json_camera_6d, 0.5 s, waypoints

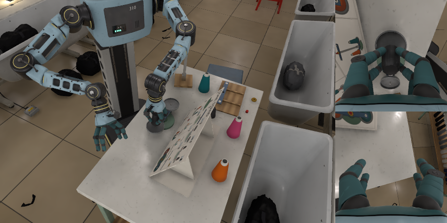R -232 128 966, 25 95 19, -55 30 -78, 106, tips 18 -61 131, 19 61 131, -19 61 131, -19 -61 131. L -56 32 1096, -3 66 75, -89 -35 28, 18, tips 19 16 130, 19 -18 131, -19 -18 131, -19 16 131. Base. Camera 942, 3 -67 -74
{"right": {"position": [-0.232, 0.128, 0.966], "rotation": [0.796, -0.086, -0.600, -0.553, 0.301, -0.777], "gripper": 0.106, "thumb": [0.018, -0.061, 0.131], "index": [0.019, 0.061, 0.131], "middle": [-0.019, 0.061, 0.131], "ring": [-0.019, -0.061, 0.131]}, "left": {"position": [-0.056, 0.032, 1.096], "rotation": [-0.450, 0.660, -0.602, -0.893, -0.354, 0.279], "gripper": 0.018, "thumb": [0.019, 0.016, 0.130], "index": [0.019, -0.018, 0.131], "middle": [-0.019, -0.018, 0.131], "ring": [-0.019, 0.016, 0.131]}, "base": [0.000, 0.000, 0.000]}

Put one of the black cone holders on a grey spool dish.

{"right": {"position": [-0.232, 0.127, 0.966], "rotation": [0.796, -0.083, -0.599, -0.553, 0.302, -0.777], "gripper": 0.106, "thumb": [0.018, -0.061, 0.131], "index": [0.019, 0.062, 0.131], "middle": [-0.019, 0.062, 0.131], "ring": [-0.019, -0.061, 0.131]}, "left": {"position": [-0.061, 0.050, 1.107], "rotation": [-0.450, 0.653, -0.610, -0.892, -0.356, 0.278], "gripper": 0.003, "thumb": [0.018, 0.009, 0.128], "index": [0.019, -0.003, 0.125], "middle": [-0.018, -0.003, 0.125], "ring": [-0.018, 0.000, 0.124]}, "base": [0.000, 0.000, 0.000]}
